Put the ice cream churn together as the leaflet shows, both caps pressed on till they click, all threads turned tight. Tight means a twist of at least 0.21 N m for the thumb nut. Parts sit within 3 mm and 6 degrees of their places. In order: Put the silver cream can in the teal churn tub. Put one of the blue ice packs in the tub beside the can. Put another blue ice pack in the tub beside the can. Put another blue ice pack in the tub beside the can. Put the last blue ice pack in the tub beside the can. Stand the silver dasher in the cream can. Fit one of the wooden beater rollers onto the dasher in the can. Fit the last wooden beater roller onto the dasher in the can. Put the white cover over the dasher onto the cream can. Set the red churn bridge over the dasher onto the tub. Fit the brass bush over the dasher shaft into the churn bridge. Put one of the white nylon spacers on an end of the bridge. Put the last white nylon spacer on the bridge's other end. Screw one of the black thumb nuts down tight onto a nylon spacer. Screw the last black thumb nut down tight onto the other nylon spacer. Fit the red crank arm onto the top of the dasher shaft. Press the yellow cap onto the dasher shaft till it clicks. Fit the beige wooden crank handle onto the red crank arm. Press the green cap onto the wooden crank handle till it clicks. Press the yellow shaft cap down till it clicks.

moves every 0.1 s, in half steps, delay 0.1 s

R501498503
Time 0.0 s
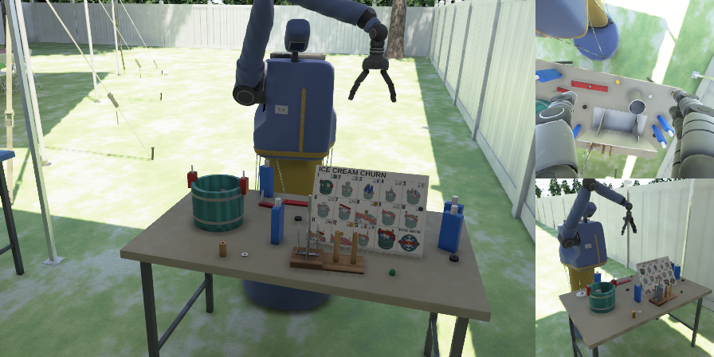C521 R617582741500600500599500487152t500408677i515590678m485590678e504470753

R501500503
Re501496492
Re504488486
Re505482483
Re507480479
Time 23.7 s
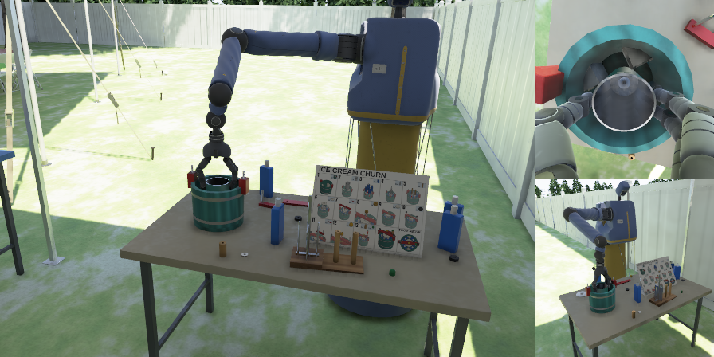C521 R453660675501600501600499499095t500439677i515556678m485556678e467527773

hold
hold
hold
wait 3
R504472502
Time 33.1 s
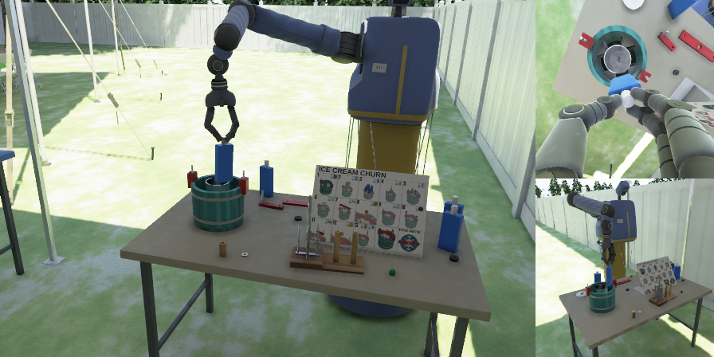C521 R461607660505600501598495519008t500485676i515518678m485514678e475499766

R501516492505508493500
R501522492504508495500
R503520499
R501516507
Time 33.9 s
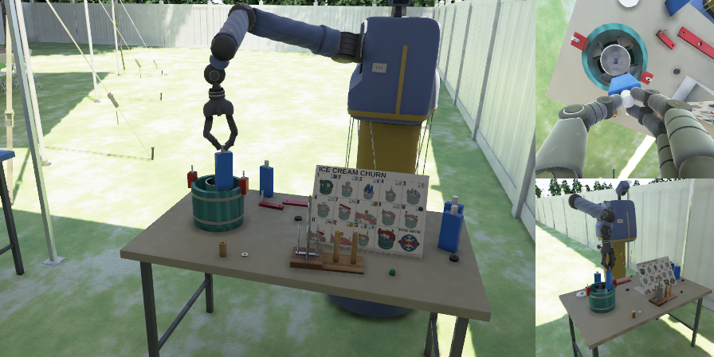C521 R460616660508600503599492514008t500485676i515518678m485514678e476503762

R504562500
R504568502i500485494
R503570503497500501500
R503572503496500498500
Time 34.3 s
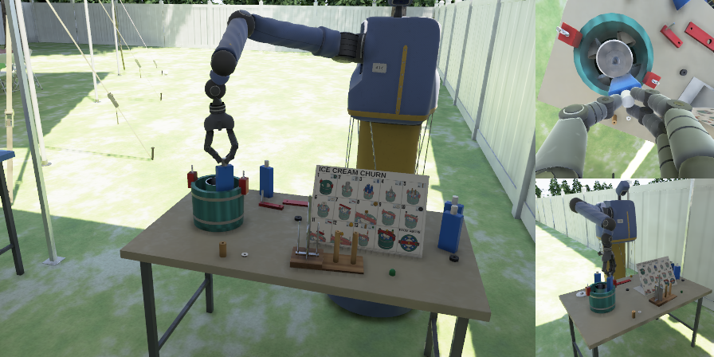C521 R460630659508600504599491514008t500485676i515518678m485514678e475511759

R503570503496500498500e499544488
R501562503e502536486
R504554502497500501500
R504540502
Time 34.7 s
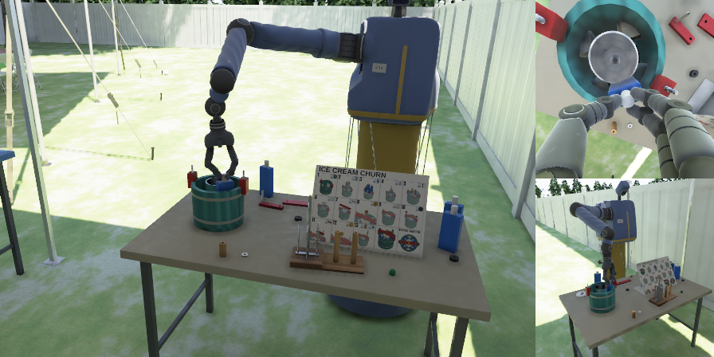C521 R460646659509600502599491515008t500485676i515518678m485514678e474518758

R504528502e499540493
R504510502e501526494
Re504514491
hold
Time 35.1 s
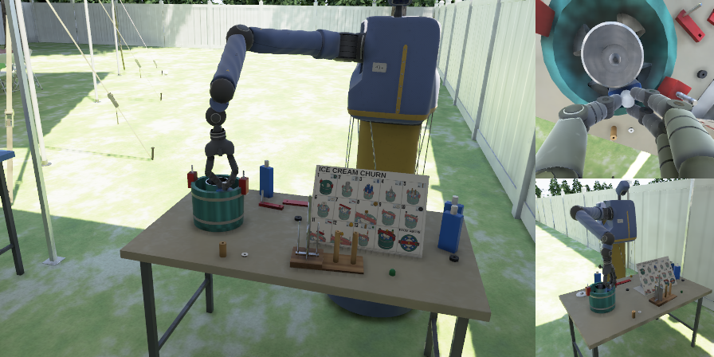C521 R460653659509600501599491514008t500485676i515518678m485514677e474524758

hold
R502498501
R502500501t500511496i500489496m500492497
Rt500504499i500496499m500497499
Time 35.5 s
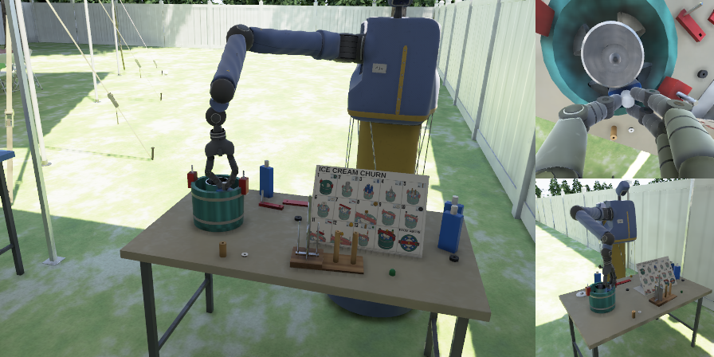C521 R460653659509600501599491515008t500485676i515518678m485513677e474524758

R503500503t500499500i500501500m500501500
Rt500498500i500502500m500502500
Rt500497500i500503500m500504500
Rt500496500i500504500m500505500
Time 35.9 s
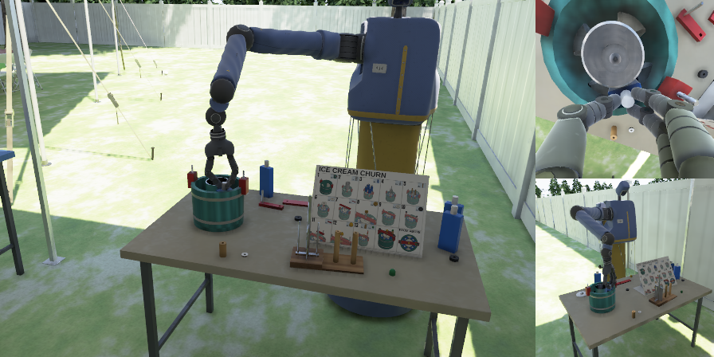C521 R460653659509600501599491515012t500482676i515520678m485515677e474524758

Rt500492500i500507500m500510500
Rt500493500i500503500m500507500
Rt500496500
hold
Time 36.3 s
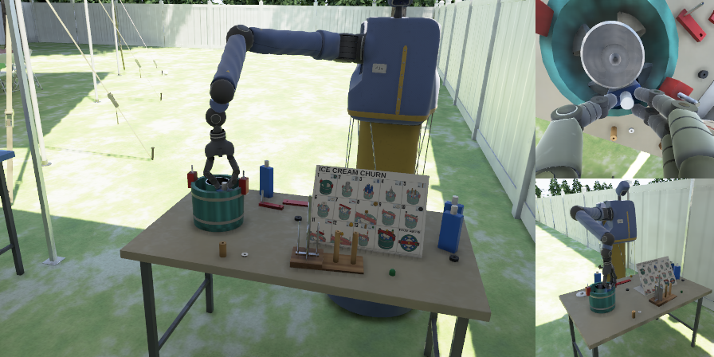C521 R460654659509600501599491515027t500475677i515525678m485523678e474524758

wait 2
R504472502
R505444504m500501500
R511420520500504500500t500504499i500498499m500498500
R521416542500508500500t500501500i500499500m500499500
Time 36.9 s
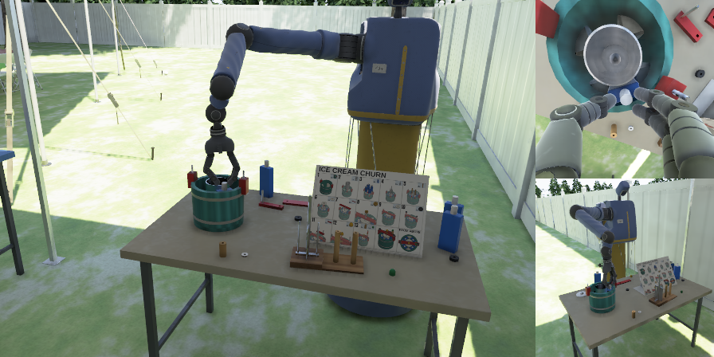C521 R460649659509600501599491515027t500474677i515524678m485524678e473521760

R532432566500512500500t500504499i500497500m500498500
R541456586502516501500t500499501i500500501m500500501e469482585
R547478597502516501500
R550490601502516501500i500501500
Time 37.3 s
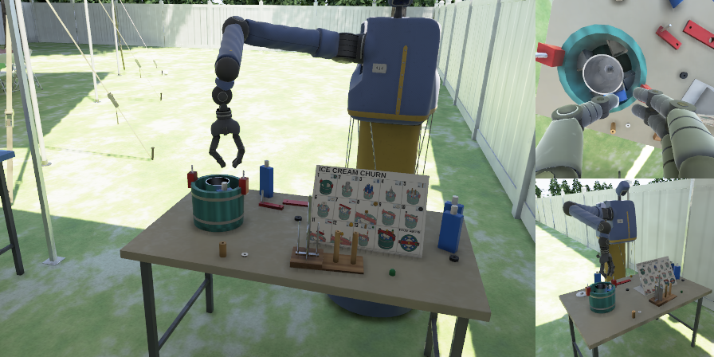C521 R466635672508600500600492506023t500477676i515523678m485523678e467515776

R550500601502516501500t500499500
R550502601503518499500e477516586
R550502601503518499500e481514588
R550500601500516500500e485516589
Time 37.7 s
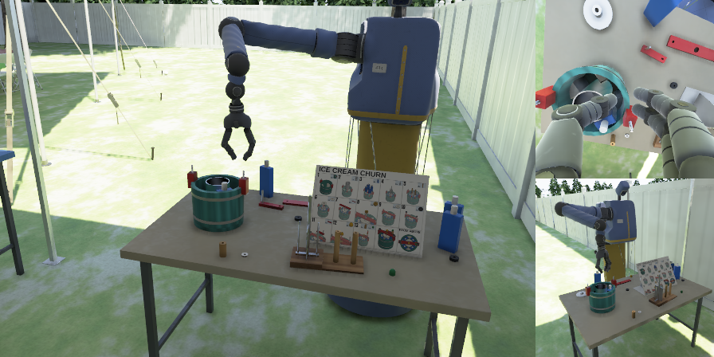C521 R476635692506600499600494494025t500475677i515523678m485523679e461517797

R552502601502516501500e487522590
R550500601503516499500e490522587
R548504600503516499500e493530586
R548504600502516501500e496528583
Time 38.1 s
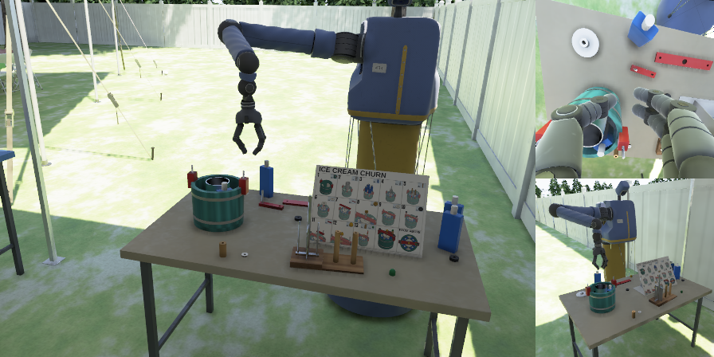C521 R485635713505600498598495482026t500475677i515523678m485523679e459520816

R549508598502516501500e499528582
R549512598503516499500
R545526592503516499500
R541536581502514501500
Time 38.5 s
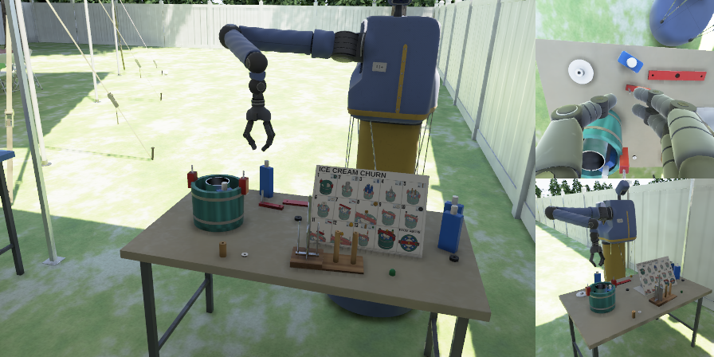C521 R495637734504600498595495470026t500475677i515523678m485523679e458526834

R526544551502510501500
R513542521
R504526502
R503510499
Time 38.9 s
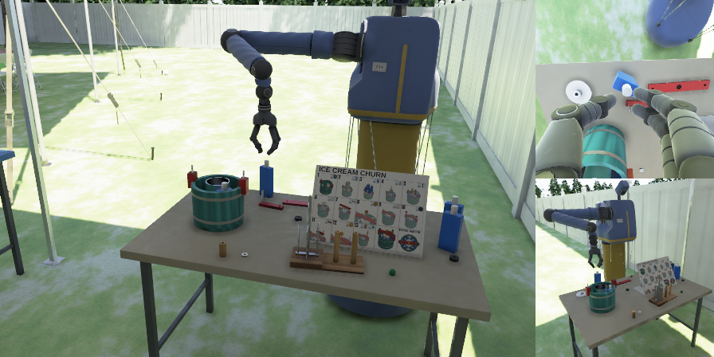C521 R501646745504600499593496463026t500475677i515523678m485523679e459531842

hold
hold
R503496503
hold
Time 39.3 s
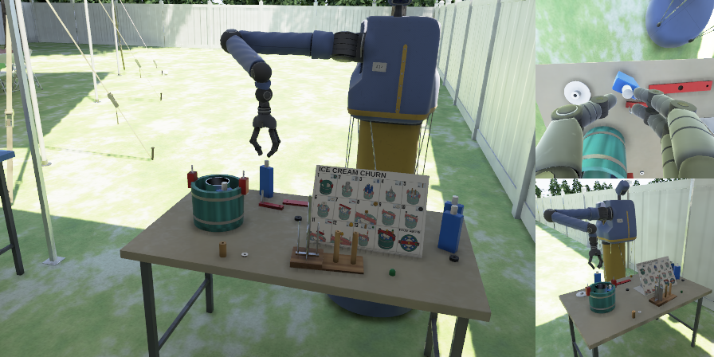C521 R500648745504600499593496463026t500475677i515523678m485523679e459532841

hold
hold
hold
R505520498
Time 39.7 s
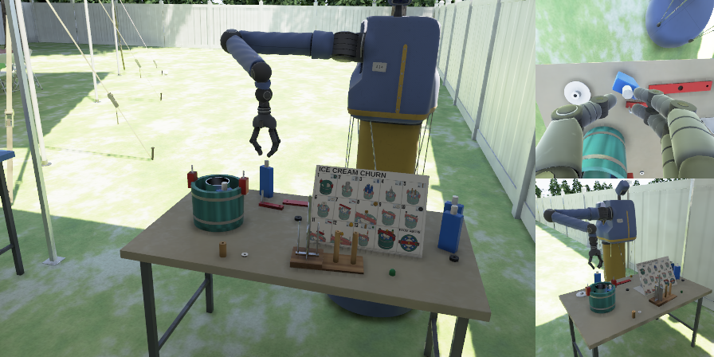C521 R500648745504600499593496463026t500475677i515523678m485523679e459532842

R509540495498500499500
R506546496
R502536501
R503520503
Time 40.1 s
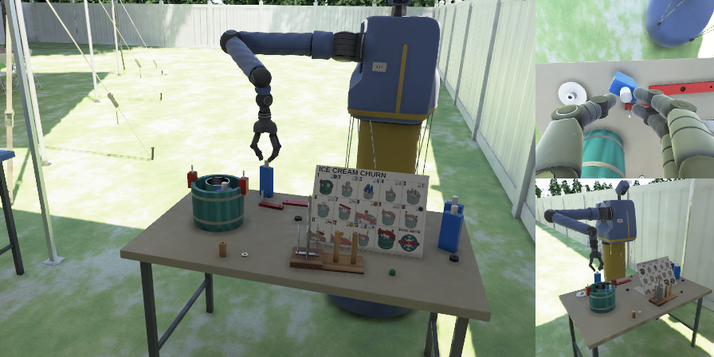C521 R501655744504600499593495463026t500475677i515523678m485523679e459533839

hold
hold
Rt500505500i500496500m500495500
Ri500495500m500494500
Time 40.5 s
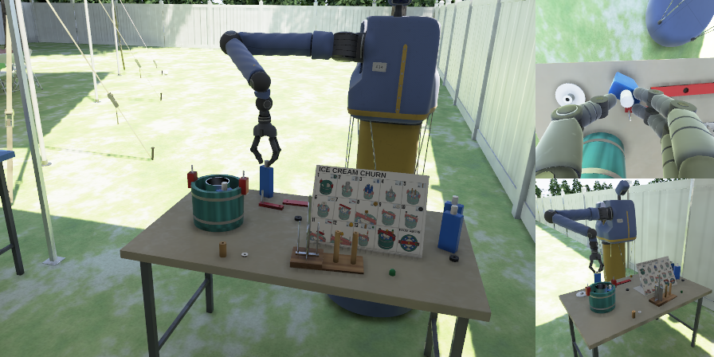C521 R501658745505600498593495463026t500475677i515523678m485523679e459534839

Rt500505500i500495500m500494500
Rt500505500i500495500m500494500
Rt500505500i500499500m500494500
Rt500502500m500494500
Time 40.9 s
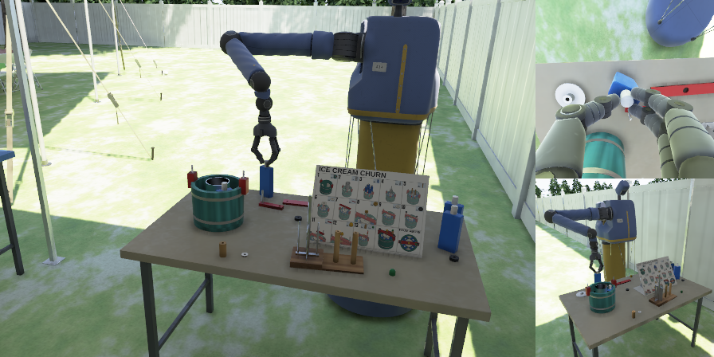C521 R501658744505600498593495463014t500481677i515519678m485517679e459534839

Ri500499499m500498499
Rt500508497i500493498m500495497
Rt500513495i500490497m500491496
Rt500514494i500489496
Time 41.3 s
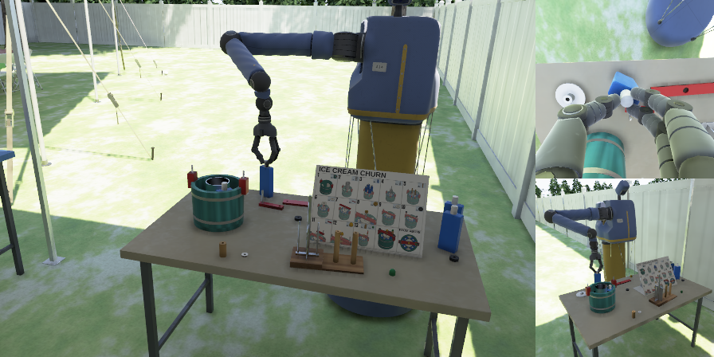C521 R501658745505600498593495463011t500482677i515518678m485513678e459534839

hold
Ri500489496m500492497
Ri500488496
Rt500513494
hold
Rt500514494m500491497
Ri500487496
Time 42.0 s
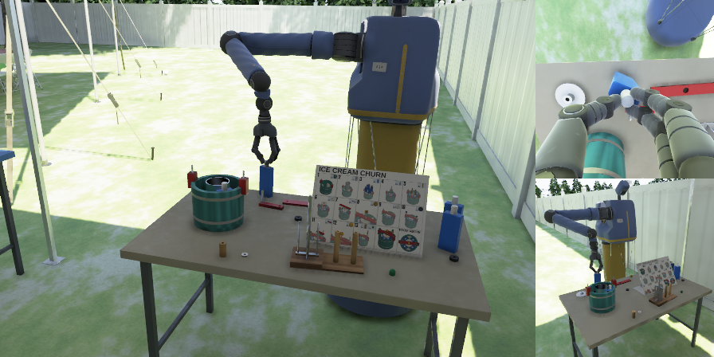C521 R501658745505600498593495463008t500484676i515518678m485512678e459534839

R502498501
Rt500515494i500486495m500491496
R502498501
Rt500517492i500485494m500490495
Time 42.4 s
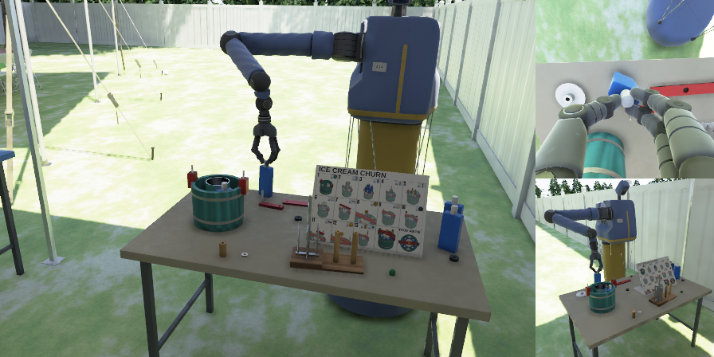C521 R501658744505600498593495463008t500484676i515518678m485511678e459534839

Rm500490496
hold
R503484499
R502458496
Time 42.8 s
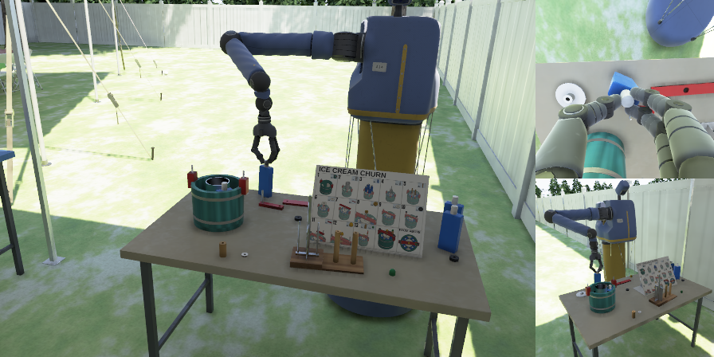C521 R501657744505600498593495463007t500485676i515518678m485511677e459534839

R494430484499504502500
R484408467500508500500
R473404447500510500500e501468474
R464410432502510501500
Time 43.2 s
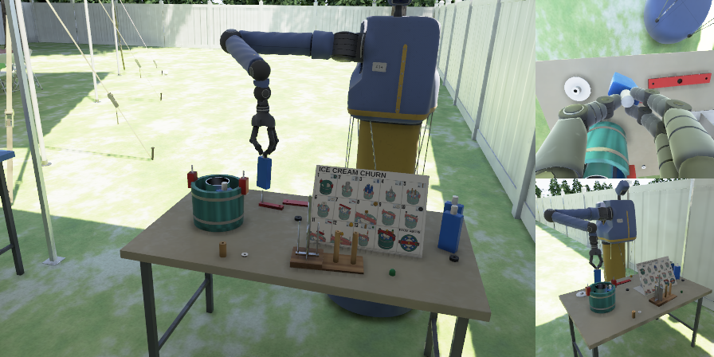C521 R498643740505600497592495460007t500485676i515518678m485511678e459532839

R459416423502510501500
R458422421500512500500
R459428423500512500500
R457430420499512502500e503462438
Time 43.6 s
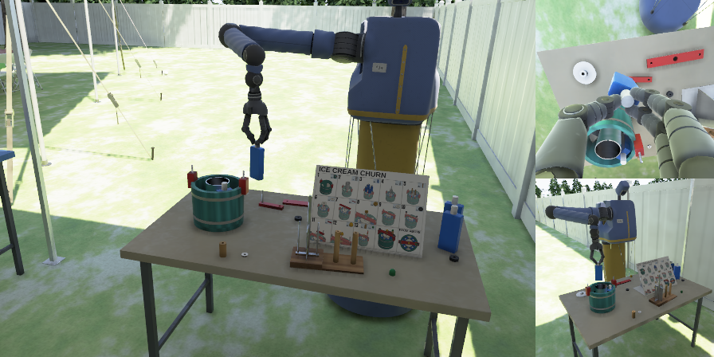C521 R489627724505600498588495453007t500485676i515518678m485511678e458524829

R456432417499512502500e507446433
R456434415499512502500e513436427
R456436415500512500500e517428427
R455438414499512502500e520436426
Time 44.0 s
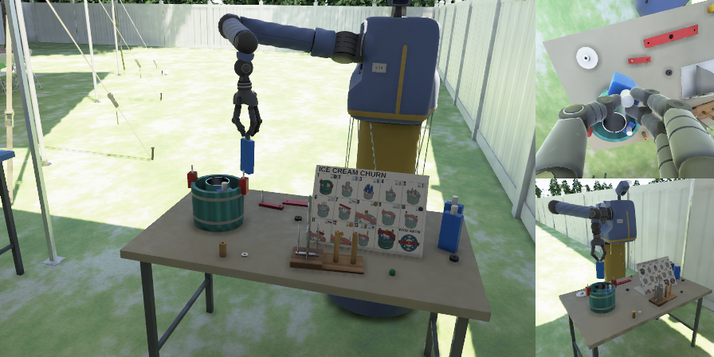C521 R479614706505600498584495445007t500485676i515518678m485511678e460513816

R453444414499512502500e519456421
R453452414499514502500e519468421
R462474428499512502500
R476504455
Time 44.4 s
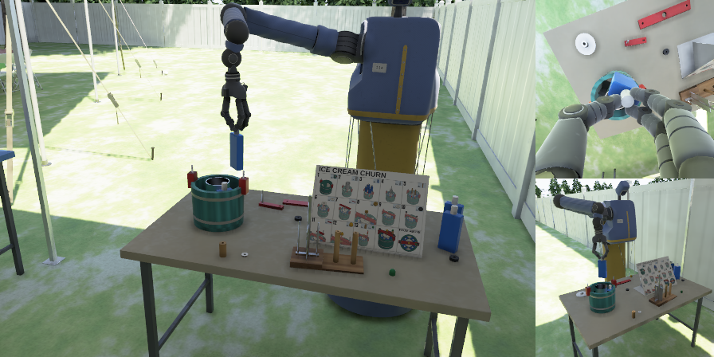C521 R469604687505600497578495438007t500485676i515518678m485511678e464502799

R491522481499502502500
hold
R504500502
R505496502
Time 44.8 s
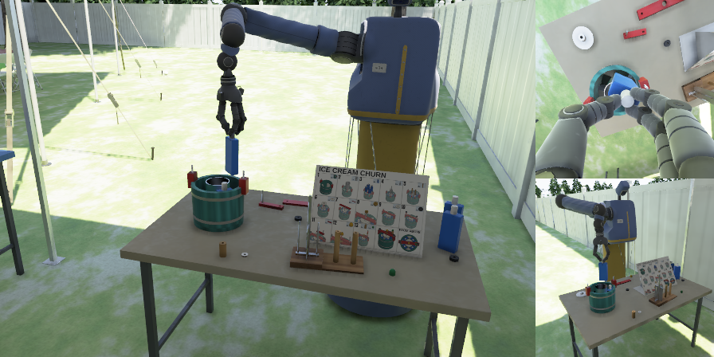C521 R466607683504600497577495436007t500485676i515518678m485511678e465502793

hold
hold
hold
hold
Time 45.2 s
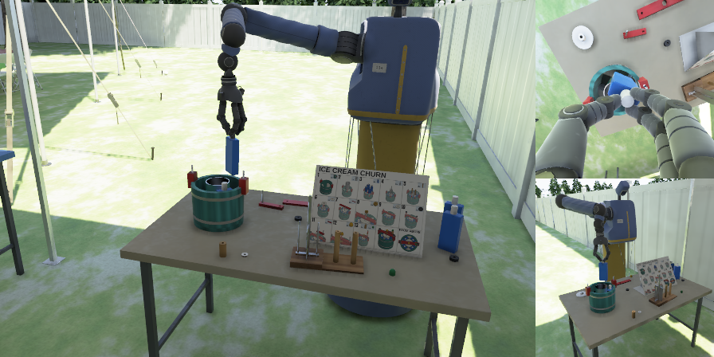C521 R467607683504600497577495436007t500485676i515518678m485511678e465502793

hold
hold
hold
Ri500484494
R503494503
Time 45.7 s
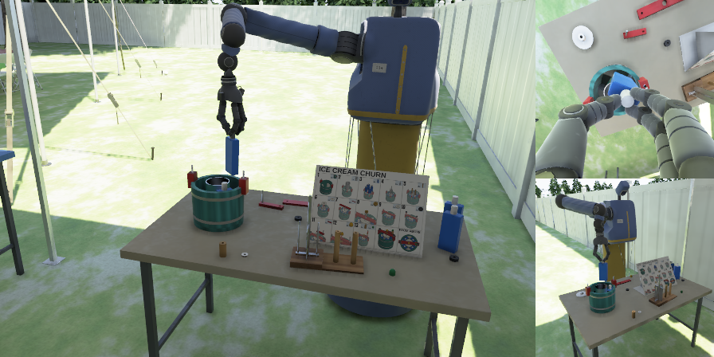C521 R466607683504600497577495436007t500485676i515518678m485511678e465502793

hold
hold
hold
R505506502497504497500
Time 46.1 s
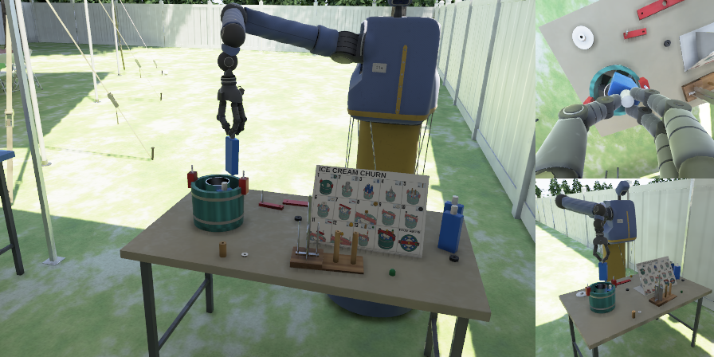C521 R466607683504600497577495436007t500485676i515518678m485511678e465502793

R507518505496506494500
R504524506
R504518502
R501516498
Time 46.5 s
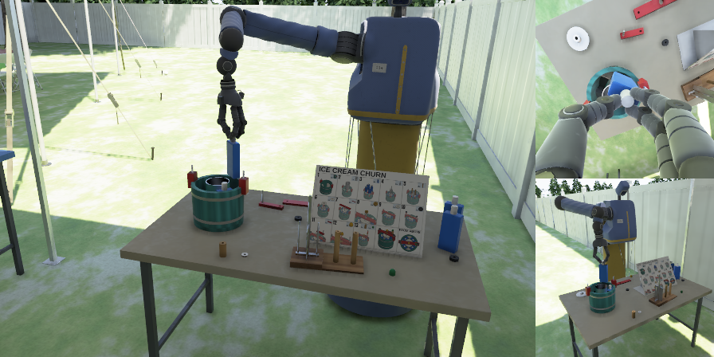C521 R467612684507600495575492435007t500485676i515518678m485511678e464505795

R499518497
R498528499e500512491
R502538501e499518488
R503552503e497522492
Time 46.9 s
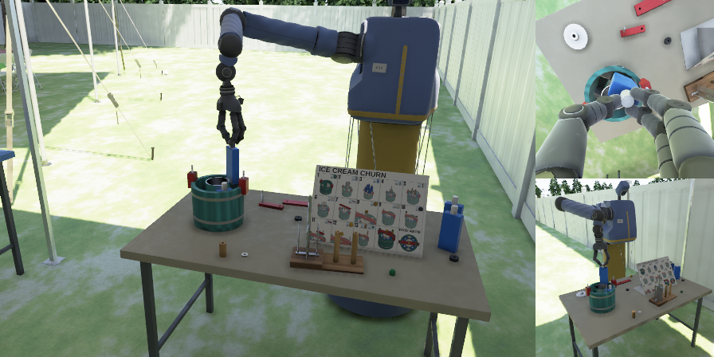C521 R466618683507600496575492435007t500485676i515518678m485511678e464507794

R505562504t500516493i500483493m500491497
R505570502
R504572502499500497500
R502572501
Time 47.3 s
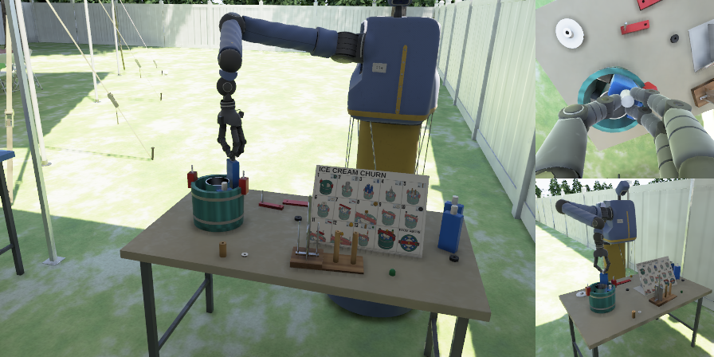C521 R467632683507600496575492435007t500485676i515518678m485511678e463512792

R503570503501500498500
R504562502e498544484
R504554502e498548486
R503542503e499538488
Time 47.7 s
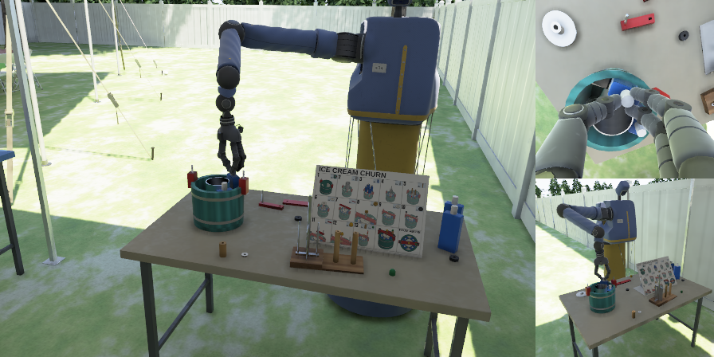C521 R467648683508600497575491435007t500485676i515518678m485511678e463520788

R501528503e501520494
R504512502
hold
hold
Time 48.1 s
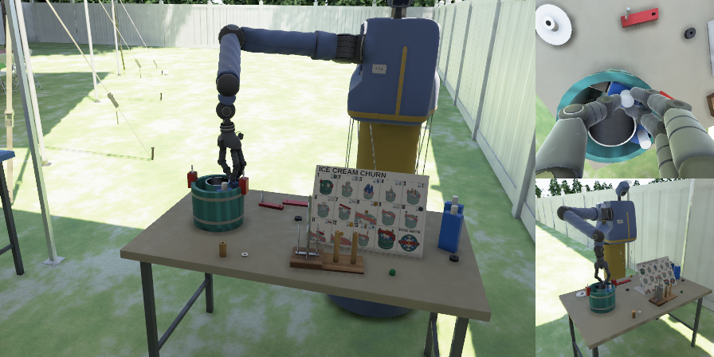C521 R467653683508600496575491435007t500485676i515517678m485511678e462525788

hold
R502498501
R502502501t500512495i500487495m500494498
Rt500504498i500496498m500498499
Rt500499500i500501500m500501500
Rt500498500i500502500m500502500
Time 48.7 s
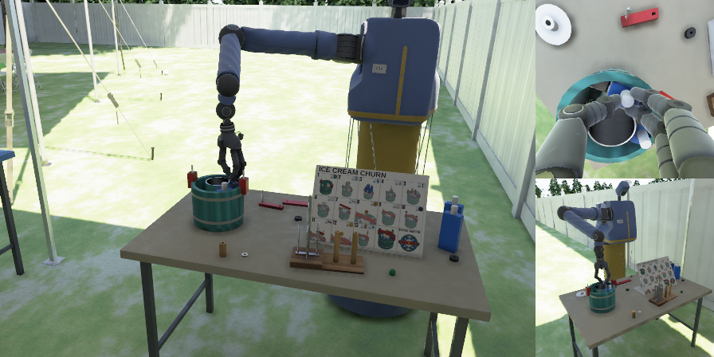C521 R466653683508600496575491435008t500484676i515518678m485511678e463525788

Rt500497500i500503500m500504500
Rt500496500i500504500m500505500
Rt500492500i500507500m500512500
Rt500494500m500510500
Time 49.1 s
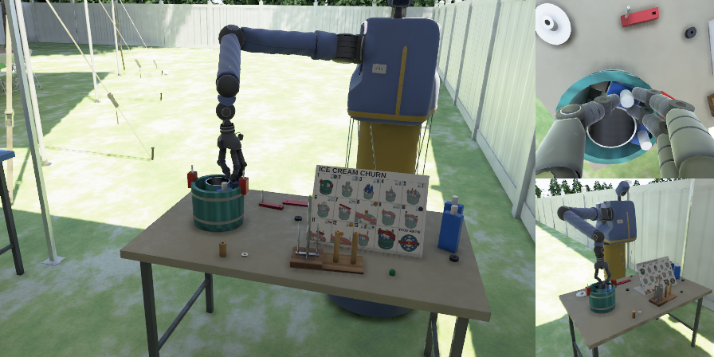C521 R466654683508600496575491435015t500480676i515521678m485514678e463525787

Ri500502500
Ri500498500
Ri500498500
hold
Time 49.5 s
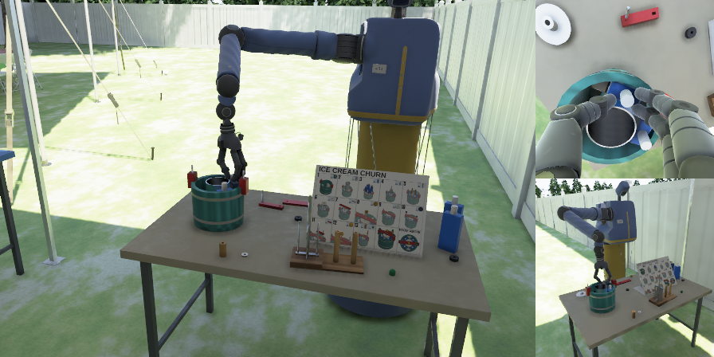C521 R466654683508600496575491435027t500475676i515525678m485524678e462525787

hold
R504470502
R505440502m500501500
R513412499t500503499i500497499m500498499
R527402492500502500500t500501500i500499500m500499500e504464500
